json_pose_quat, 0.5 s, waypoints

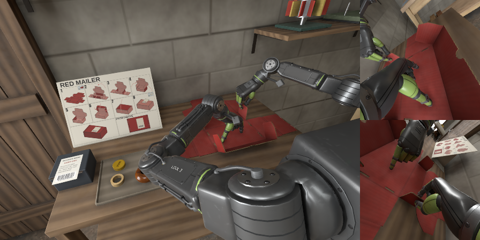R 603 -120 899, 14 0 -99, 5 100 1, 0, tips 17 40 123, 20 52 124, 7 44 63, -9 41 57, -21 41 51. L 467 6 853, 1 -1 -100, -26 97 -1, 68, tips 15 11 124, 15 -102 125, 7 -43 74, -10 -40 66, -21 -39 60. Base. Camera -64 351 1379, 80 -17 -57, -26 -96 -8
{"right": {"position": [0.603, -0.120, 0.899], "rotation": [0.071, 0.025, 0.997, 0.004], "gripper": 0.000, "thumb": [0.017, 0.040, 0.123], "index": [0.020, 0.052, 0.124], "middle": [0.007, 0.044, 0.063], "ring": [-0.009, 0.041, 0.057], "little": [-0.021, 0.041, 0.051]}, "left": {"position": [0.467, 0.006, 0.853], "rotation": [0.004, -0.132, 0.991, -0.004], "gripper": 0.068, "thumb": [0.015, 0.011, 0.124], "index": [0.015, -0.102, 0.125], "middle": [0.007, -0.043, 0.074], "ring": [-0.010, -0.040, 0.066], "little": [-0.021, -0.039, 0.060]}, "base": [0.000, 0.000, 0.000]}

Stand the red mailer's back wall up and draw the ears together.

{"right": {"position": [0.597, -0.120, 0.902], "rotation": [0.079, 0.024, 0.997, -0.001], "thumb": [0.017, 0.056, 0.116], "index": [0.020, 0.036, 0.117], "middle": [0.007, 0.045, 0.063], "ring": [-0.010, 0.043, 0.055]}, "left": {"position": [0.466, 0.009, 0.837], "rotation": [-0.001, -0.132, 0.991, 0.007], "gripper": 0.054, "thumb": [0.015, -0.005, 0.127], "index": [0.016, -0.089, 0.128]}}
